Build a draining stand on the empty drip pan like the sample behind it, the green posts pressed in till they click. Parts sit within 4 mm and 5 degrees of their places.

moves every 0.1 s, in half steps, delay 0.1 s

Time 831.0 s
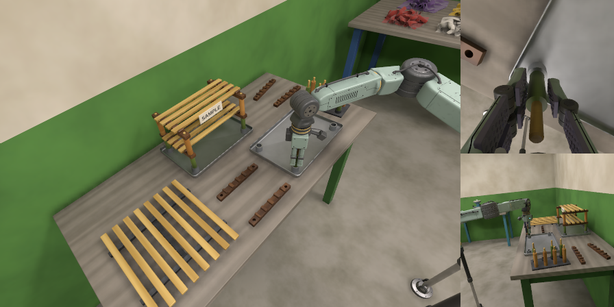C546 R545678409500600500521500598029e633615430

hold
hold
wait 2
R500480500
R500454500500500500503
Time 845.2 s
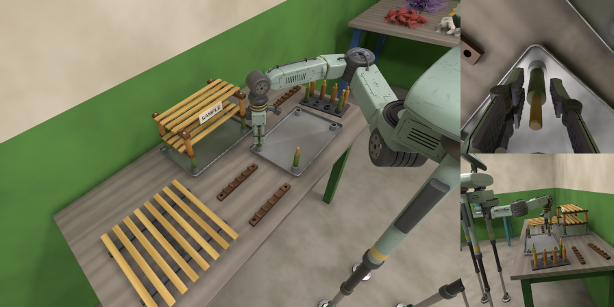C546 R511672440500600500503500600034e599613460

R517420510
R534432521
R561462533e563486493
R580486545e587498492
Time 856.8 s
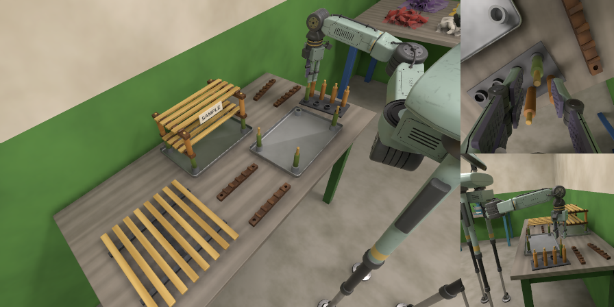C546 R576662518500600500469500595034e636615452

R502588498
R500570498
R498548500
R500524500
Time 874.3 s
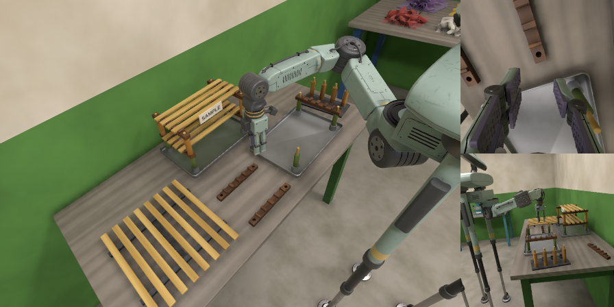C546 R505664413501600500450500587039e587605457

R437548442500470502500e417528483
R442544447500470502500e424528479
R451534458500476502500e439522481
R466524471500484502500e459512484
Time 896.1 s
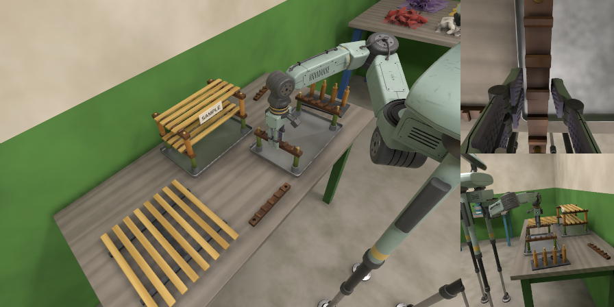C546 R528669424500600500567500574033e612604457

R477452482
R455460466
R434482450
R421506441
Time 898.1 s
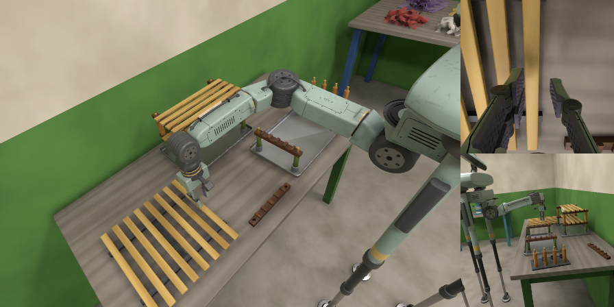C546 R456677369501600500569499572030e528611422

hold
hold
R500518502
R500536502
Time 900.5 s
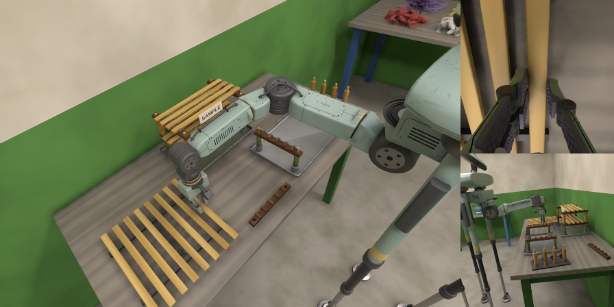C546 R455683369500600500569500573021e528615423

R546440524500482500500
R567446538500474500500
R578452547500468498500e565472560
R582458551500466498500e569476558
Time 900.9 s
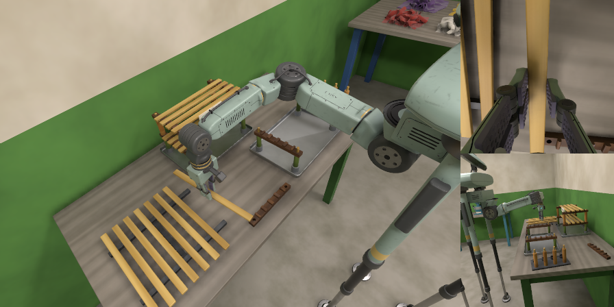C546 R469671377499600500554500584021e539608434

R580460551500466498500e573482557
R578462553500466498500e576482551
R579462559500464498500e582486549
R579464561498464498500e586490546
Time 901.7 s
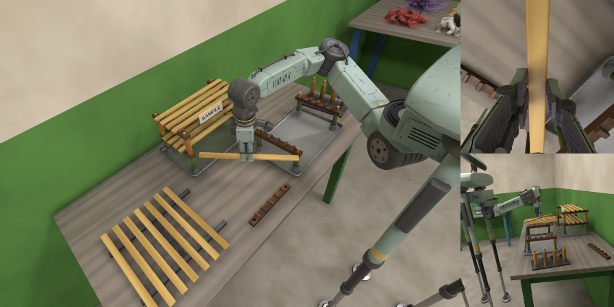C546 R503656403499600500504500600021e577605455

R568486574500464498500
R568490576500464498500
R567496578500464498500e591522512
R563498580500464498500e596494500
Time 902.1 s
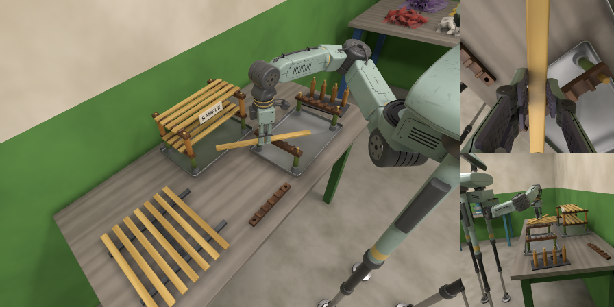C546 R518654420499600500477500597021e598610459

R559498581500464500500e595498496
R557498585500464500500e589494490
R555498585502466500500e580492485
R553498585502464500500e567502486
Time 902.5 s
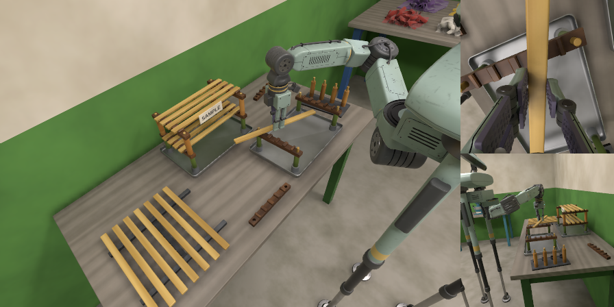C546 R529654436500600499454500589021e613609458

R547498584500464500500e564488481
R543498580500468498500e552486482
R538496572502472500500e537506489
R527498557502478500500e522516496
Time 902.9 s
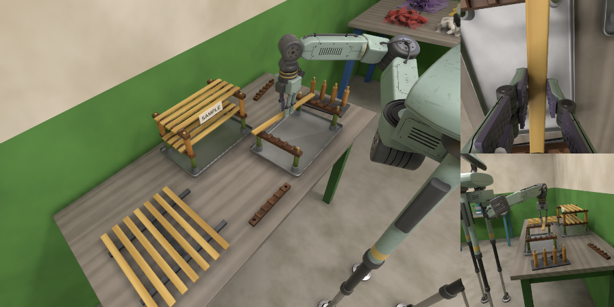C546 R540653455499600499432500573021e630608454

R520500544502482500500e512510497
R510500523
hold
hold
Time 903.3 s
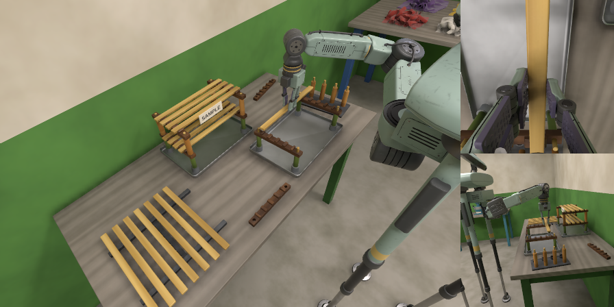C546 R543653461499600500426499567021e632610453

R498500500
hold
R500500500
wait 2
R500518498500500498500
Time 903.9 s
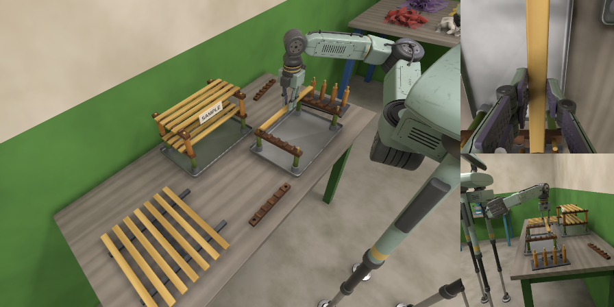C546 R543653461499600500426499567021e632610453

R502536498
R502538500
R500530500
R500524500
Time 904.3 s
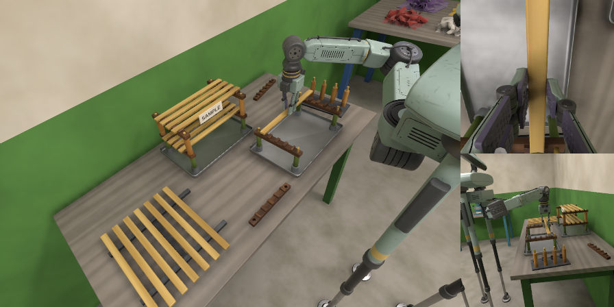C546 R543660461500600500426500567021e632614454

R500518498
R500514500e500502500
R500510500e504498498
hold
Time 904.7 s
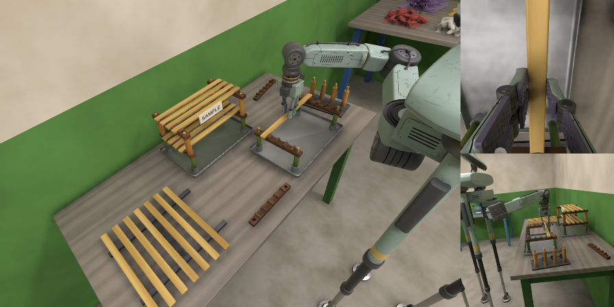C546 R543663461501600500426500567021e632615454

hold
hold
R500502500500498498510
R500502500500498498503
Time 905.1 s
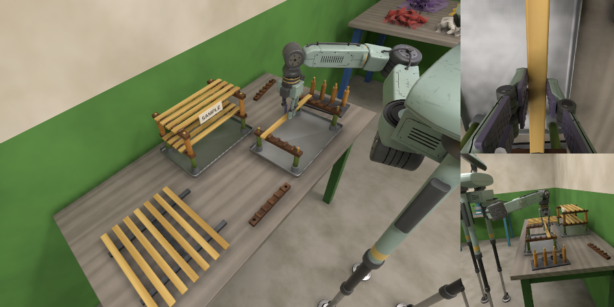C546 R543664461500600500426500567021e633615454

R500500500500500500500
hold
R500500500
hold
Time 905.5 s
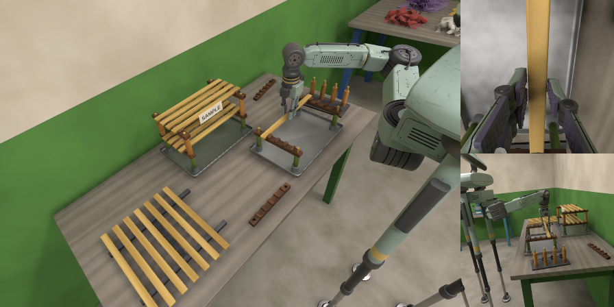C546 R543664461500600500426500567024e632615454

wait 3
R500478500
R496458496500498500506
R474454474500488502500
R452464452500478500500e453476512
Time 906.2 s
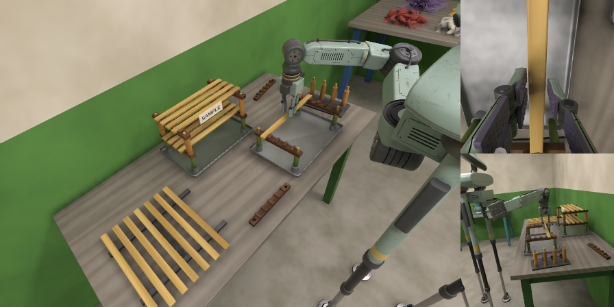C546 R542658460500600500425500566027e630612454

R435480434500470500500e432480516
R428494425500468500500e422490517
R428502423500468500500e418494515
R428504423500466500500e415492511
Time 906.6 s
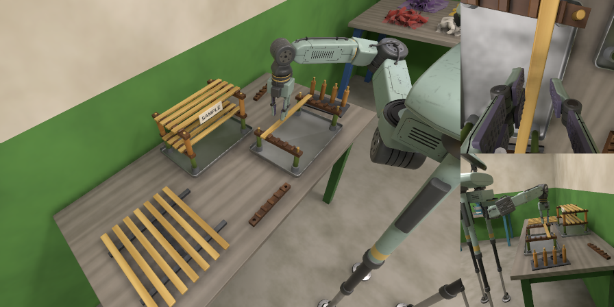C546 R528655445500600500412500547030e614609458

R426506423498466500500e411500508
R428508425498466500500e409504504
R426514423500466502500e408502498
R430516426500468502500e410502492
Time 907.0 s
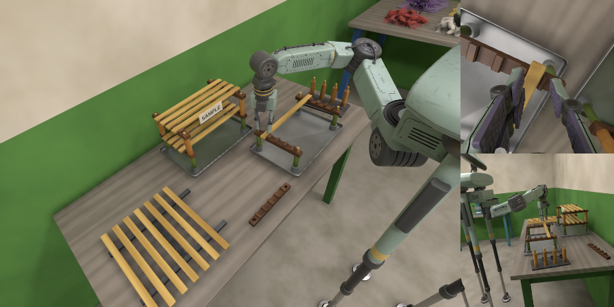C546 R514656430501600500403501526030e598609459

R430518426500468502500e409506488
R428522425500466502500e405510482
R430524428500466500500e406512476
R430524426498468500500e406512470
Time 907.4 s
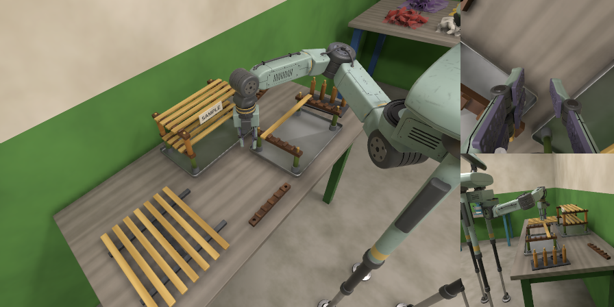C546 R496661412500600500400500497030e572610454

R428524425500468502500e413510466
R430524428500468502500e413514460
R430524428500468502500e416516454
R428524425500466502500e416518449
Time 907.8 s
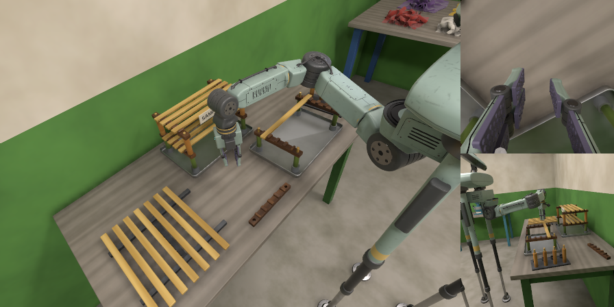C546 R482665398501600500403501476030e557612448

R430524428500466502500e421514443
R430524426500468502500e423514437
R428524425500468502500e428518433
R428524427500468502500e434516430
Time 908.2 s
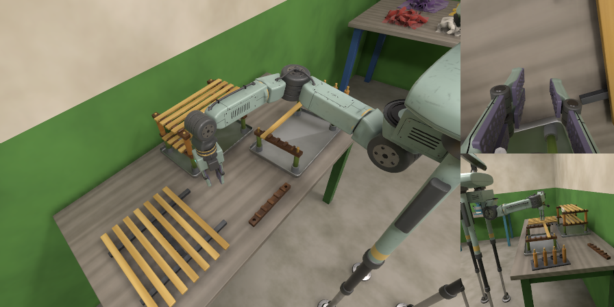C546 R465671379501600500414501449030e534617431

R436524432500470502500e442514431
R443518441500474502500e455510438
R452514454500478502500
R465512467500484502500
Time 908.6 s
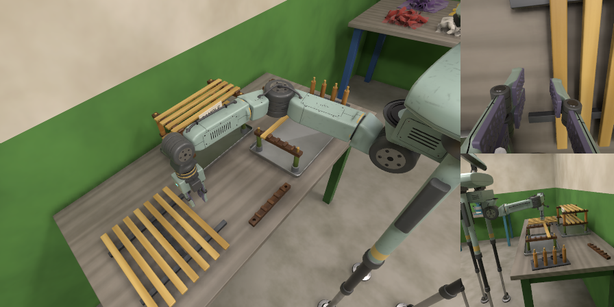C546 R453675366501600500425501433030e525619419

R481506482498492502500
hold
hold
hold
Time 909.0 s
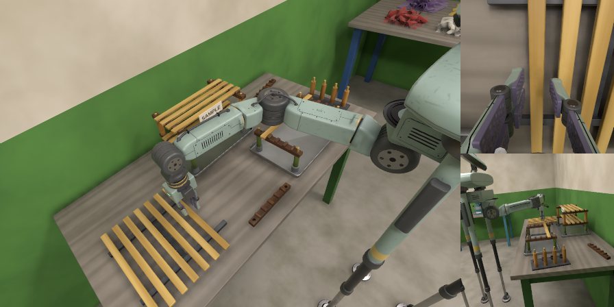C546 R448677361500600500431500428030e521620414

R500518502
R500536502
R500542502
R500538500
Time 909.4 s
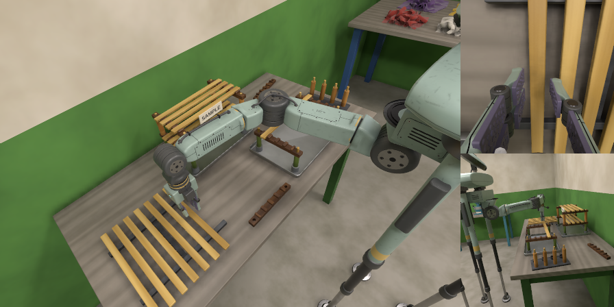C546 R448682361500600500431500428030e521624414

R500528500e502508502
R500518500
R500508500
R500502500
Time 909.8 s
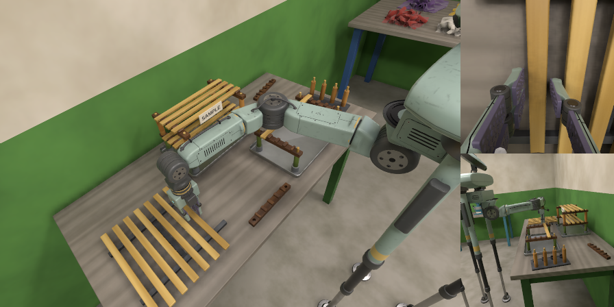C546 R448687361500600500431500428030e521625414

hold
R500500500500500500470
hold
hold
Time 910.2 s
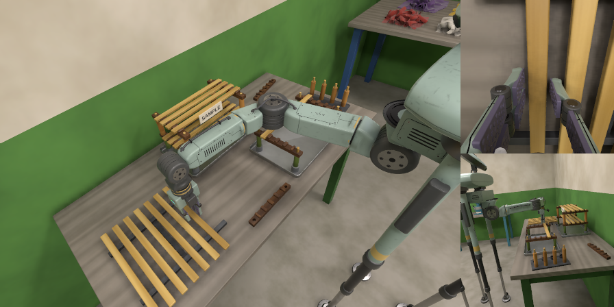C546 R448688361500600500431500428028e521625414

hold
hold
hold
hold
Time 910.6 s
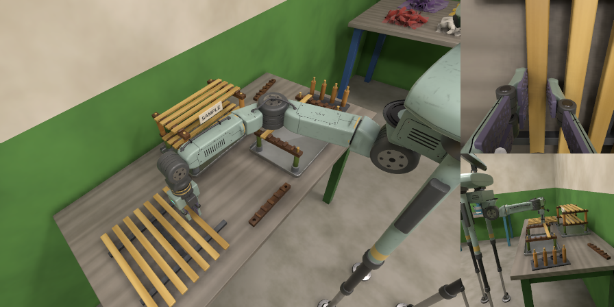C546 R448688361500600500431500428021e521625414

hold
hold
hold
R500478500
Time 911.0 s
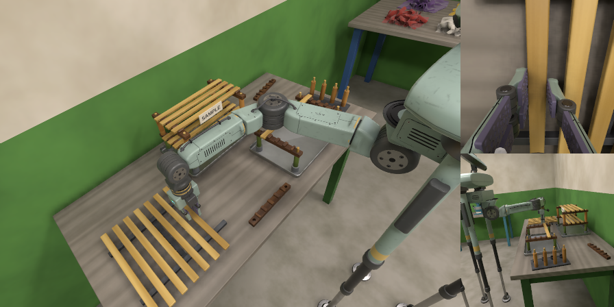C546 R448688361500600500431500428021e521625414

R504456500
R528442496500508500500
R557442493500518500500e521464532
R578450501500524500500e534462547
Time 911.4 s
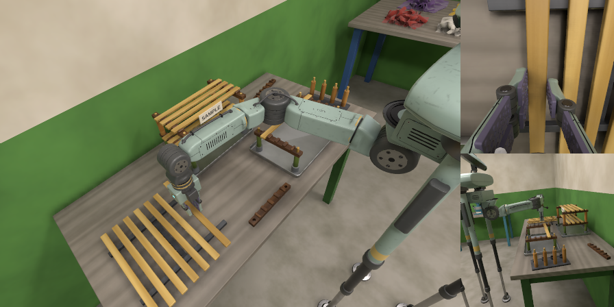C546 R452678361499600500427499431021e522622416

R591460512500528498500
R596466526500530498500
R591466536500530498500e559478563
R588466546498530496500e565476562
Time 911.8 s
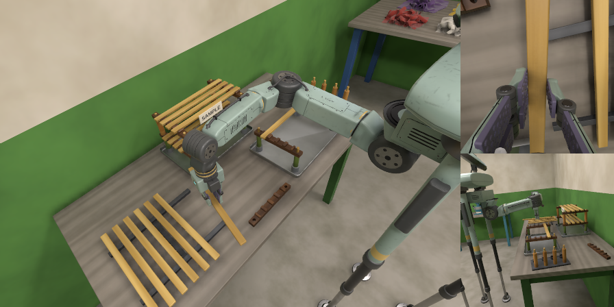C546 R474668366498600500413499451021e536614432

R584468553498530496500e569478558
R581468561500532498500e577482559
R579468565500532498500e582480553
R576470569500530498500e586486550
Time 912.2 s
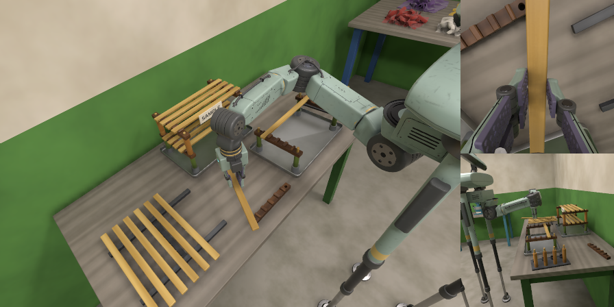C546 R490662376499600500405499469021e548610442

R572472573500530498500e592488546
R570476574500532498500e595490540
R571478579500532498500e603492537
R569484580500532498500e606496531
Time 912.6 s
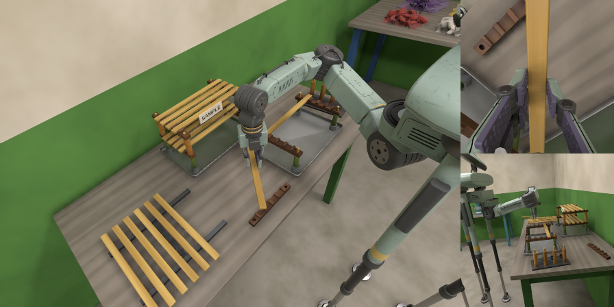C546 R506656392499600500400499492021e568608452

R565490580498532498500e606502523
R565492584500532498500e607506517
R565494586500532498500e607510511
R561496586500532500500e602510503
